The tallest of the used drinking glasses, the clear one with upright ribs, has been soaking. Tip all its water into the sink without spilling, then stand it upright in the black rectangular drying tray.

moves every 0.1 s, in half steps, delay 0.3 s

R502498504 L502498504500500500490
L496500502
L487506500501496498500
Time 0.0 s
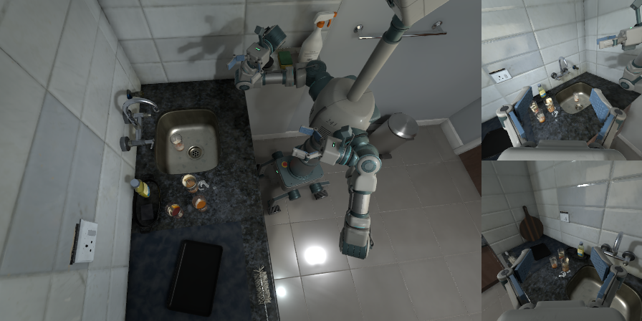C567 R502656397438507422422506563096e513725456 L548659334408507538538523589096e609712260

L469516497501492496500
L449526496504488493500
L430536493505484491500
L418546491505480488500
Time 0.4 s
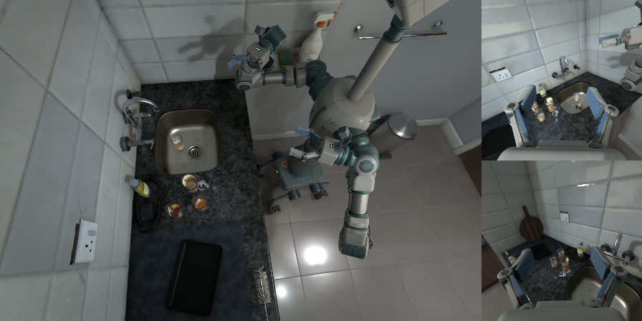C567 R503656397438507422422506563096e513725456 L546661334407508536537522590086e608713260

L413550492506478487500
R503496503 L411550493506478487500
L411552493506478487500
L413554494506476487500
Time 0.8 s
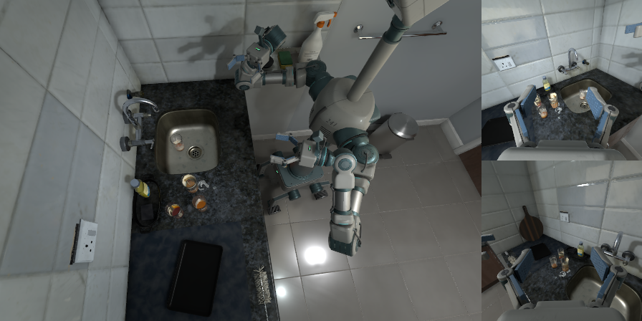C567 R502656397438507422422506563096e513725456 L528671331404515523525515595086e599717264

L415556496507474485500
L416556497507474485500
L416556500507474485500
L418558501506474484500
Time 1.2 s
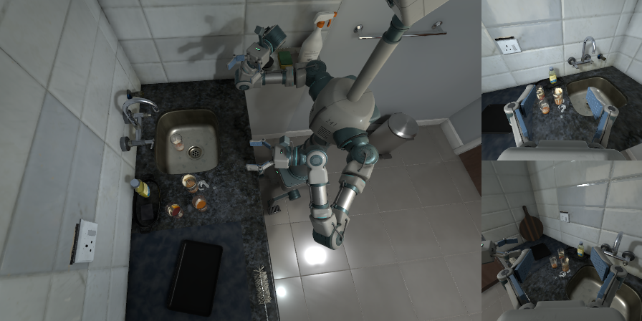C567 R502656397438507422422506563096e513724456 L510682330403523510512510599086e590720269

L419560502506474484500
L421562504509472484500
L422564505509470484500
L425566508507470482500e449498557
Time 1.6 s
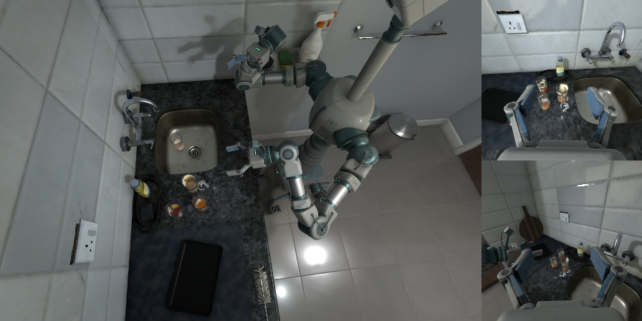C567 R502656397438507422422506563096e513724456 L492695329406535493495504600086e578723278

L431570510508470481500e456476549
L438570511510470482500e461460543
L441572510510468482500e460458550
L448572511510470482500e459462557
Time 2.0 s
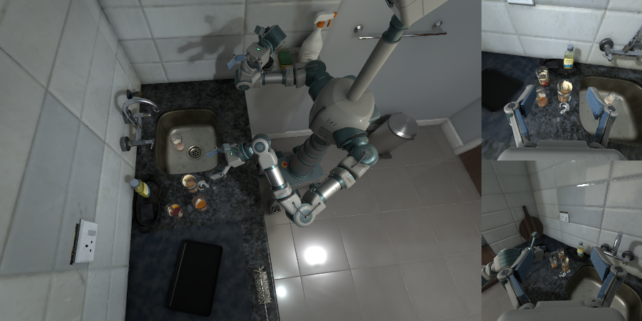C567 R502656397438507422422506563096e512724456 L473712330417549475471500596086e565723291

L457568513509472484500e463474563
L466562513507474485500e468482562
L478546510506480490500e476486550
L489528507504488493500
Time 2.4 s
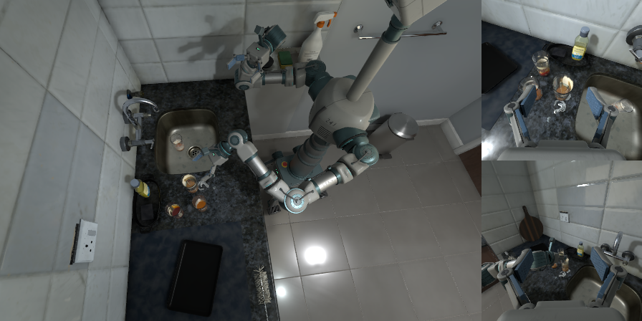C567 R502656397438507422422506563096e512724456 L462726333429560463453499588086e558716299

L497512500504494495500
hold
L504498498
hold
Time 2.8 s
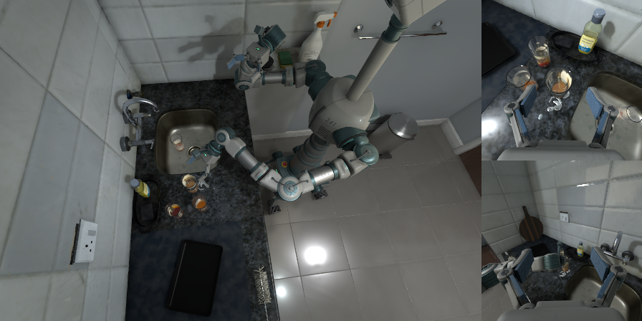C567 R502656398438507422422506563096e512724456 L457736335440567456441500581086e553713310

hold
hold
hold
L505494497
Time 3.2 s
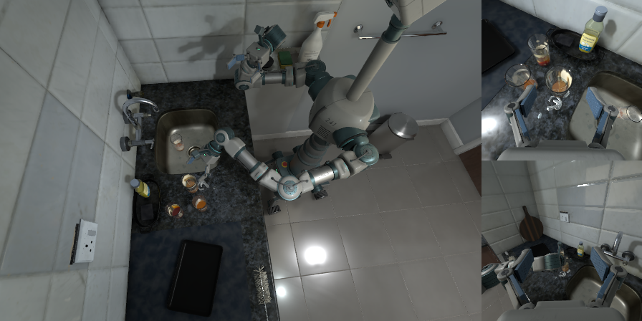C567 R502656398438507422422506563096e512724456 L457736335440567456441500581086e553714310

hold
L504494498
hold
hold
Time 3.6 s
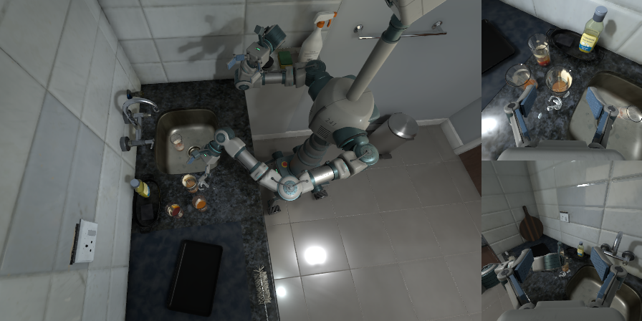C567 R502656398438507422422506563096e512724456 L457736334440567456441500581086e553714310

L500506494500498500500
L498520487500496500500
L488540480500496500500
L482556474499496502500
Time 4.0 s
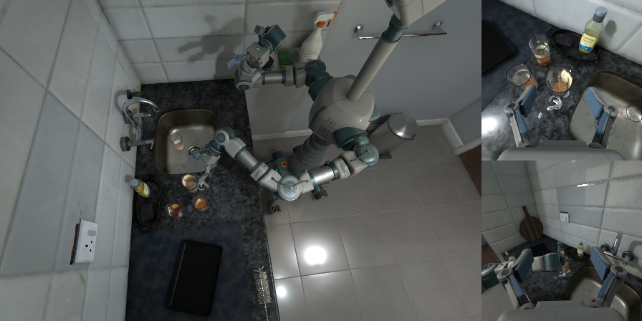C567 R502656398438507422422506563096e512724456 L457736334440567456441500581086e553713310

L477566475
L477564478e497516513
L480554480e497508513
L486538483502500501500e497512513
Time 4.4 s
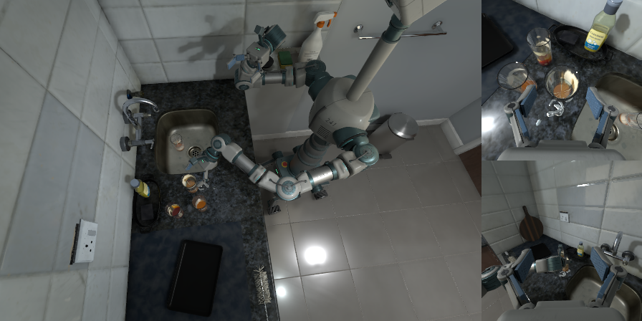C567 R502656398438507422422506563096e512724456 L453748329441567454439501579086e553719312

L492526488e493512515
L495514493
L500504497
hold
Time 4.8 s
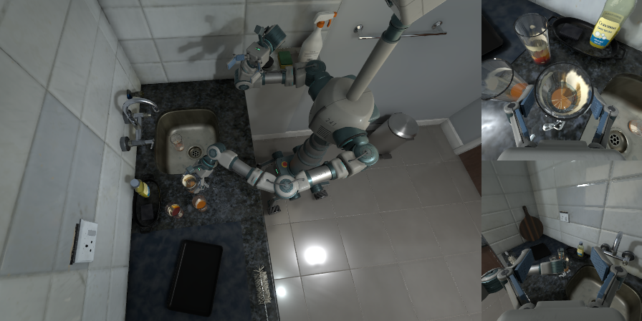C567 R502656398438507422422506563096e513724456 L449758326442567454438500579086e552721313

hold
L504496498500500500460
L504496498500500500460
L503496500500500500460
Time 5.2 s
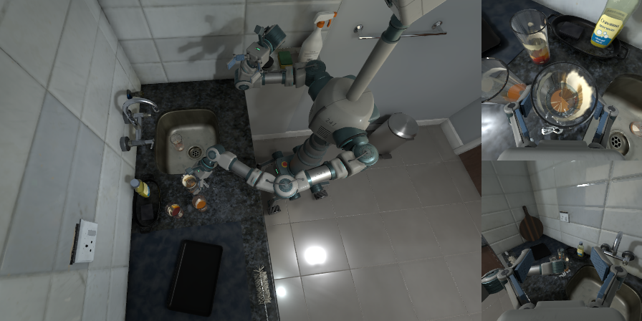C567 R502656398438507422422506563096e512724456 L449759326441567454439500579086e552721314

L503496500500500500460
L504498498500500500460
L504498498500500500490
L504498498500498500490
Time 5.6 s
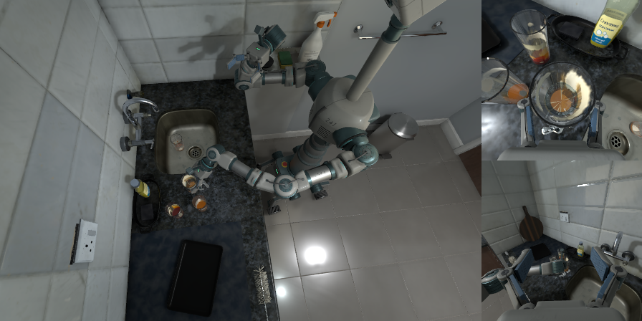C567 R502656398438507422422506563096e512724456 L449759326441567454439500579064e552721314

L504496498500498500490
hold
hold
hold
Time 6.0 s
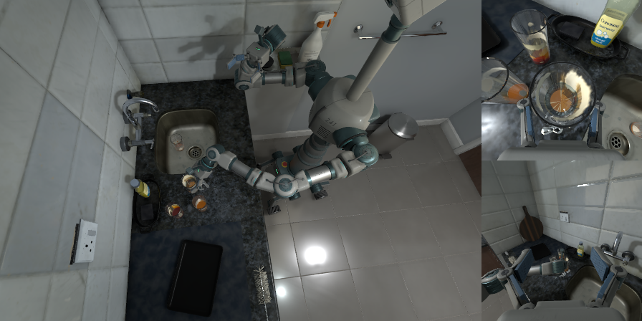C567 R502656398438507422422506563096e512724456 L449759326442567454438500579064e552721314

hold
L504490498500502500500
L504484501
L505472507500506500500
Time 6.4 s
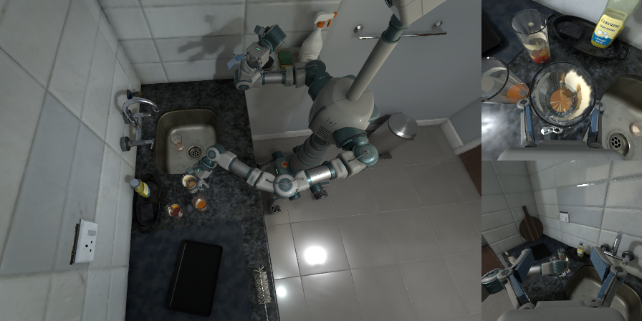C567 R502656398438507422422506563096e512724456 L449759326442567454438500579064e552721314

L504462514500512500500
L505460522502520501500
L505466528502524501500
L506472534500528500500
